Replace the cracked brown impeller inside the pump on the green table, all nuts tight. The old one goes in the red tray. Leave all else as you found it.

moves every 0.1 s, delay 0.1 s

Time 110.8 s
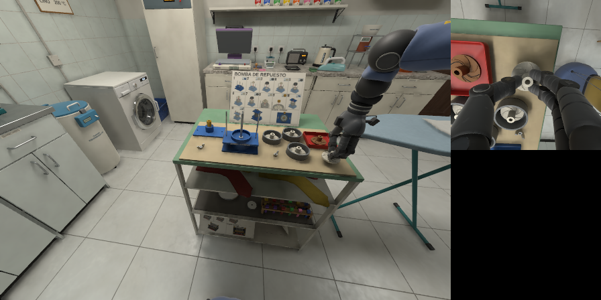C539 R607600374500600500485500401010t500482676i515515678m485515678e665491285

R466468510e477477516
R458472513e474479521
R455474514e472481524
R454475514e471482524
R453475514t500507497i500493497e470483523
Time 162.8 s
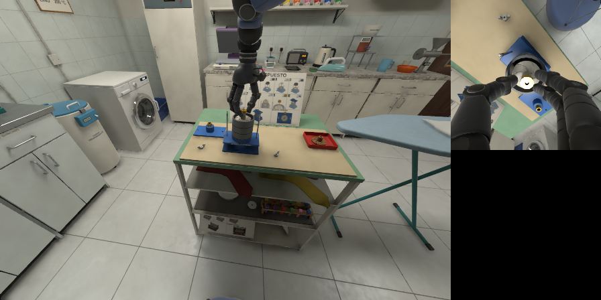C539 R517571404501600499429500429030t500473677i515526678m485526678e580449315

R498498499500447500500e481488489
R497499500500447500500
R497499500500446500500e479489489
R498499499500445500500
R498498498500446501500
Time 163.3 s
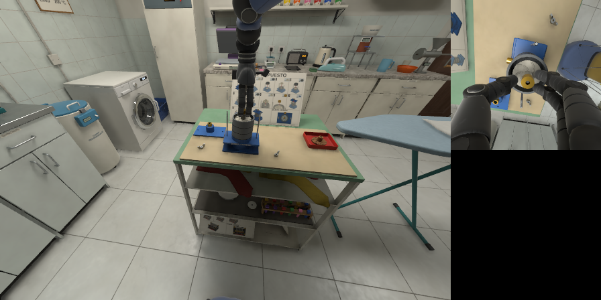C539 R517571405501600500520499402030t500473677i515526678m485526678e569442308

R498498499500449501500
R499499499500451500500e490497497
R498499498500451500500e497500501
R499499498500452500500e502502502
R499498498500452500500e501502502
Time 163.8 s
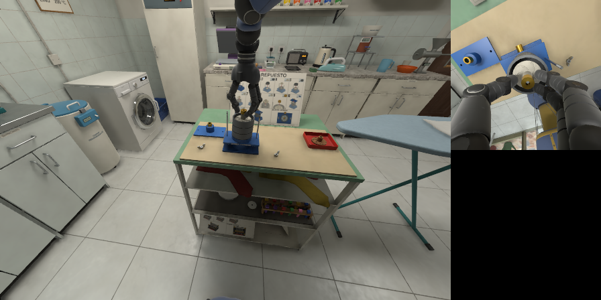C539 R516571404500600500591500458030t500473677i515526678m485526678e565440305

R499498498500451500500t500503500i500497500m500497500e501501502
R498498498499452500500t500503499i500499500m500498500e501501503
R499499497499452500500t500503500i500499500m500498500e501502503
R499500498500452500500t500505500i500496500m500495500e501502502
R500499498500451500500e502501502
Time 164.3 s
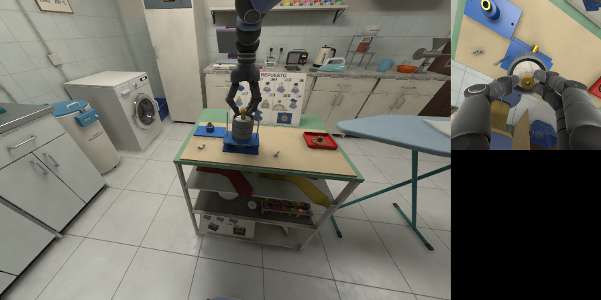C539 R516570403500600500589500545025t500476676i515524678m485523678e565439305

R500499498500458500500t500505500i500496500m500495500e501502503
R499499499500478500500t500505500i500496500m500495500
R499499499500493500500t500501500i500496500m500495500
Rt500499500i500496501m500501500
Ri500496500
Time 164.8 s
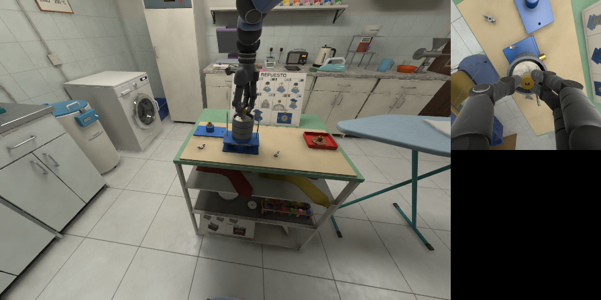C539 R517570403500600500558500581015t500480677i515518678m485518679e566439305

R499499499500509500500t500504499i500499500m500496499
R499499500500530500500t500509497i500497498m500492498
R499499500500547500500t500512496i500494497m500490497
R499499501500554500500
R500498501500554499500t500512495i500493497m500491496
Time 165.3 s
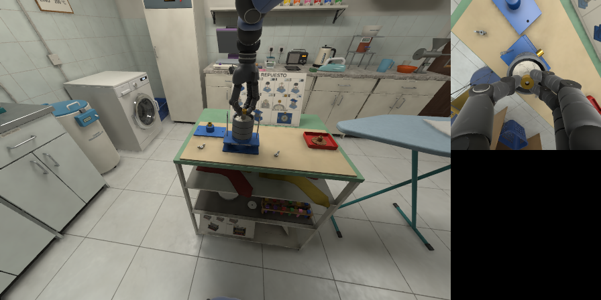C539 R517571404500600500589500545013t500481677i515516678m485517678e573443309

R500498500500554499500t500513494i500493497m500490496
R500498500501553499500e522518519
R501498500501553500500t500513495
R502498500500553500500
R502498499500553499500e513515514
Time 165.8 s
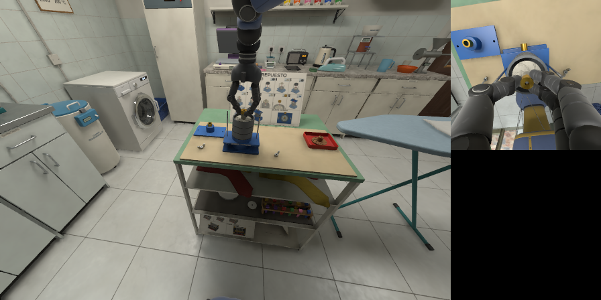C539 R517571404499600500586501450012t500481677i515515677m485516678e585452317

R502498499500552499500
R502498498500552499500
R503498498500552499500e511515512
R503498498500552499500
R502498497500552500500
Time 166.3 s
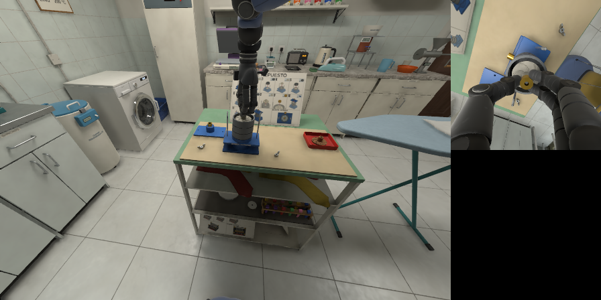C539 R517571404500600500508500400012t500481677i515514677m485516678e592459323

R502498497500551500500e510515511
R502498496499551499500
R502498495499550499500
R502498495500550499500i500496499e508513510
R501498495500550499500e506512508
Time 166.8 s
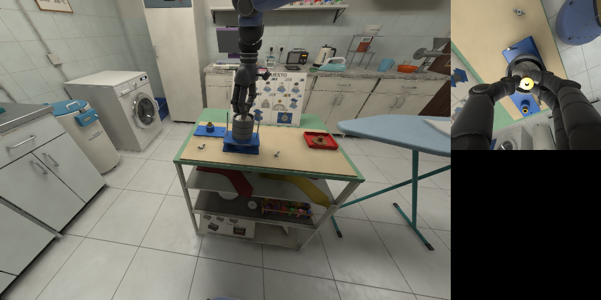C539 R518571404500600500424500435012t500481677i515515677m485517678e598467328

R500498495499550500500e505513509
R500498495499550500500e506514510
R499498495500550499500e505513510
R499499495500549499500e503513510
R498499496499546499500t500510496i500493498e502512509
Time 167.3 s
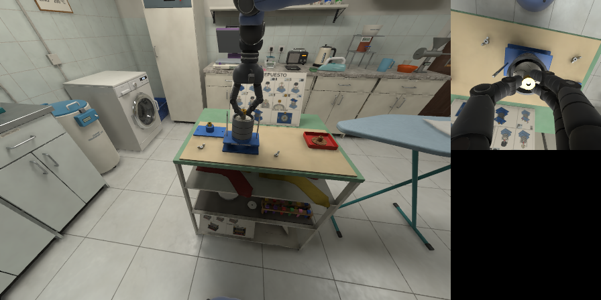C539 R518571403500600500403500522012t500483676i515516677m485520679e602473332

R498498496499544499500e499506505
R498499497500540499500t500506498i500495499m500491498e497499500
R498499498500535499500t500501500i500499500m500498500e495494497
R498499498500522500500t500499500i500501500m500501500
R499499499500498500500t500497500i500502500m500502500
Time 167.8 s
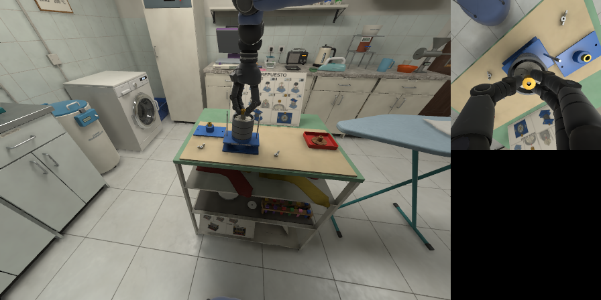C539 R517571402500600500442500582013t500483676i515518678m485522680e601473332

R500500499500476500500t500496499i500503499m500503499
R500499499500460500500t500493500i500506500m500505499
R499499499500452500500t500493501i500507500m500505499
R499498500500450500500t500494501i500506500m500503499e491489494
R499499500500450500500i500502500m500500499
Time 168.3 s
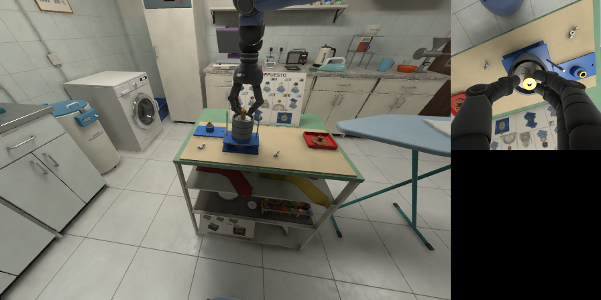C539 R518571402500600500407500537028t500476677i515525678m485528678e599469330

R499499501500450500500i500499500m500498500e491487493
R500499501500450500500
R499498501500449500500
R499498500500450500500e489488492
R498499500500450500500
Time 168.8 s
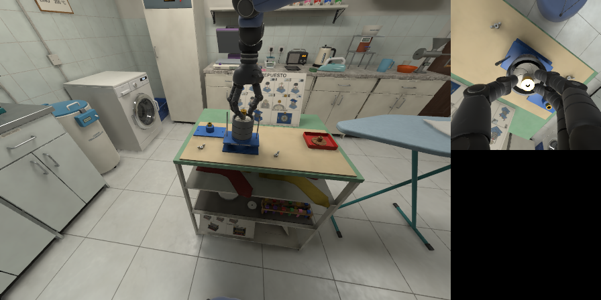C539 R518571403500600499415500448030t500473677i515526678m485526678e594462325

R498498500500449500500e488487491
R498499501500448500500
R498498501500448500500e487487490
R498499500500448501500
R497498499500449501500e486487489
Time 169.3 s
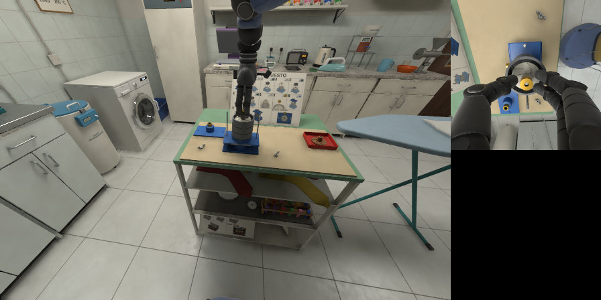C539 R518571404501600499494499400030t500473677i515526678m485526678e587454320

R497499499500448500500
R497498499501448500500
R497499499500447500500e485488489
R498499499500447501500
R498499498500445501500e482487488
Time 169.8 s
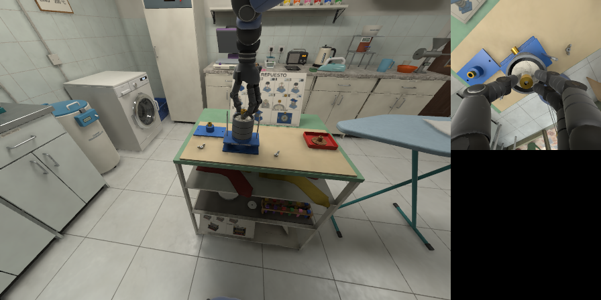C539 R517571404501600500579499438030t500473677i515525678m485526678e578447313

R499498498500445500500
R498498497500446500500t500502500i500499500m500499500
R498499497500446500500t500506498i500496499m500496499
R500499498500446501500t500506500i500495500m500495500
R500499498500448501500m500495500e489495494
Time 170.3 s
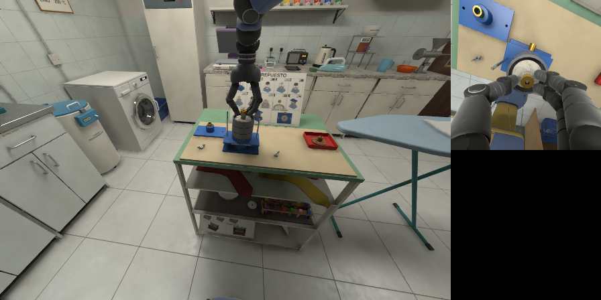C539 R517571403501600500594499534024t500477676i515523678m485524678e567440306

R500499498500451500500t500503500i500496500m500496500e496499499
R500499498500466500500t500505500i500495500m500495500
R500499499500485500500t500505500m500495500
Rt500499500i500501500m500495500
Rm500495500
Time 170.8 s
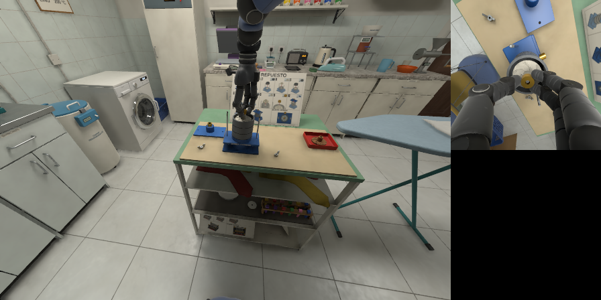C539 R517571403500600500558500581015t500480677i515520679m485517678e566439304

R499499499500501500500t500506498i500495499m500497499
R498499499500516500500t500512497i500491498m500496498
R498499500500538500500t500511497i500493498
R498499501500552500500t500510496i500492497m500495497
R499499501500555500500t500511496i500491497m500493497
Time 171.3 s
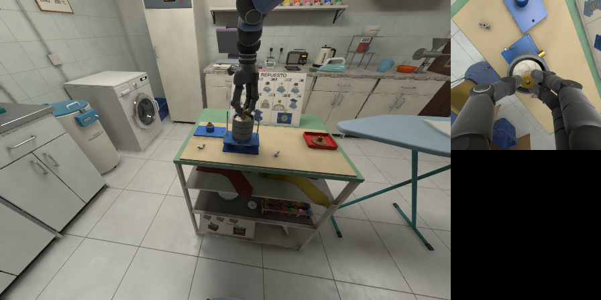C539 R517571403500600500589500546012t500482677i515519678m485516678e572442308

R499498501500554499500t500513495i500490497m500492497
R500498501500554499500e523519520
R500498500501553499500t500514494
R501498500501553499500i500490496
R501498500500552499500
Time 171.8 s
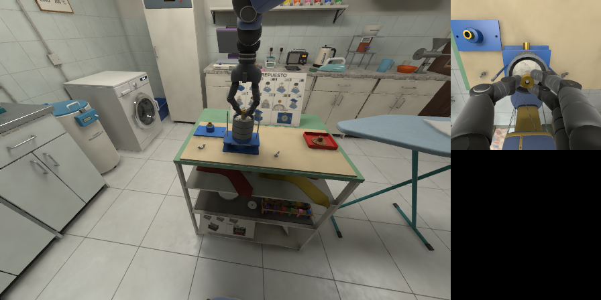C539 R516571404500600500592500461012t500481677i515518678m485514677e583450316

R501498500500553500500e513516515
R502498500500553500500
R502498499500553499500
R503498498500553499500e510516513
R503498498500552499500
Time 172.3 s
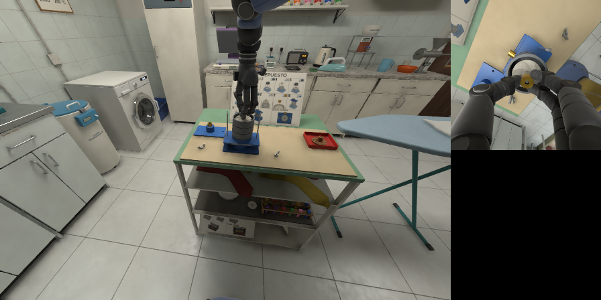C539 R517571404500600500519500402012t500481677i515517678m485514677e591458323

R503498497500551499500
R503498497499551499500i500493497e509514512
R503498497499551499500
R502498496500550499500
R502498496500550499500e508514509
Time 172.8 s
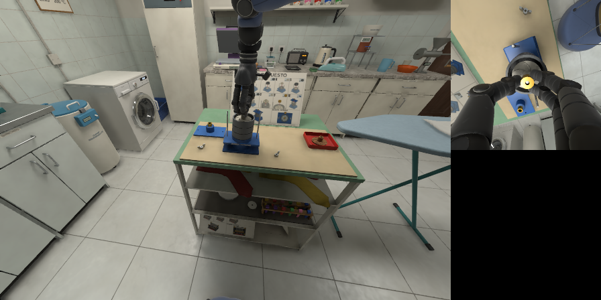C539 R518571404500600500431500427012t500482677i515517677m485516678e597466328

R502498495500550500500e506512508
R501498495500550500500e506513509
R500498495499550499500e506514510
R500498495499550499500e504514510
R499498495499549499500t500511496i500490497e504513509
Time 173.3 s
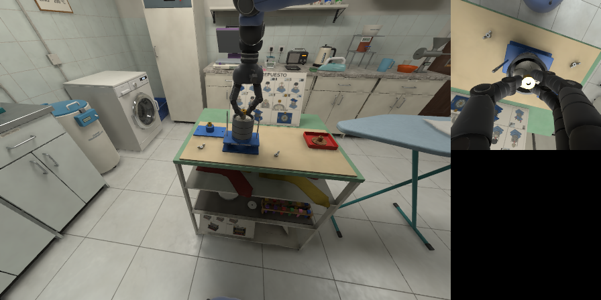C539 R518571403500600500401500511012t500484676i515518678m485518678e601473332

R499498496500546499500m500488496e503510507
R498499496500544499500t500509497i500490497m500490497e500504503
R498499497500539499500t500504498i500496498m500495498e496496498
R499498497500532500500t500499500i500500499m500501500e497496498
R499499498500512500500t500498500i500502500m500502500
